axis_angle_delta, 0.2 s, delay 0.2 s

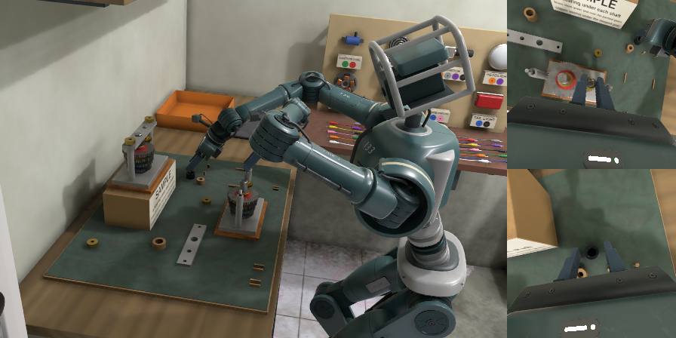R 665 -122 60, 56 7 -82, 13 -99 1, 44. L 441 20 174, 55 7 -83, 13 -99 0, 17. Base. Camera 134 1255 825, 20 -86 -46, -96 -27 8

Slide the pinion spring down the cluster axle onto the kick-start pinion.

left position: 0.1 0.0 -0.6; rotation: 0.01 -0.97 -0.23 0.1; gripper: 0.0
base: 0.0 0.0 0.0
